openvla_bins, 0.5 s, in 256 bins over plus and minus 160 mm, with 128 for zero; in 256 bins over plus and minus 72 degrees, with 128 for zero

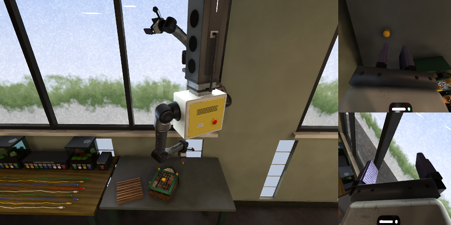R -130 -598 1158, -78 -26 57, 49 -81 30, 94. L 129 446 1602, 0 90 44, 6 44 -90, 28. Base. Camera 1189, 0 -90 -44

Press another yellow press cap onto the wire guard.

128 128 128 128 128 128 255 132 143 154 128 133 131 76 128 128 128
